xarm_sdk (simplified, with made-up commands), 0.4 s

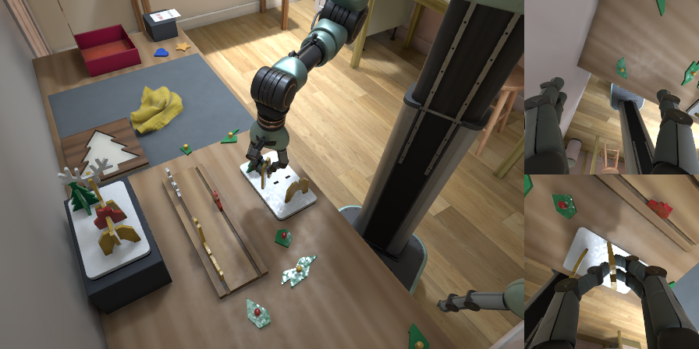R 320 -289 131, 2 -5 -100, 20 -98 5, 1, tips 0 -9 145, 12 8 146, -12 9 146. L 470 219 247, 0 0 -100, 0 -100 0, 126, tips 0 75 145, 12 -74 147, -12 -74 147. Base. Camera 778 23 762, -53 -37 -76, -58 81 0
right.set_servo_cartesian([319.9, -288.8, 131.3, 177.0, -0.3, 11.6])
right.set_gripper_position(3)
right.move_thumb(0.0, -9.1, 144.8)
right.move_index(11.5, 8.4, 146.4)
right.move_middle(-11.5, 8.7, 146.3)
left.set_servo_cartesian([469.6, 219.1, 246.5, -180.0, 0.1, 0.0])
left.set_gripper_position(850)
left.move_thumb(0.0, 75.2, 145.4)
left.move_index(11.5, -74.1, 146.5)
left.move_middle(-11.5, -74.1, 146.5)
base.move(0.0, 0.0, 0.0)

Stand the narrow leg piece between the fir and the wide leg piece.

right.set_servo_cartesian([270.7, -285.3, 126.4, 176.8, 0.1, -6.1])
right.set_gripper_position(0)
right.move_thumb(0.0, 15.6, 129.8)
right.move_index(11.5, -13.0, 135.7)
right.move_middle(-11.5, -10.9, 135.9)
left.set_servo_cartesian([469.7, 219.1, 246.5, -180.0, 0.1, 0.0])
base.move(-0.1, 0.0, 0.0)
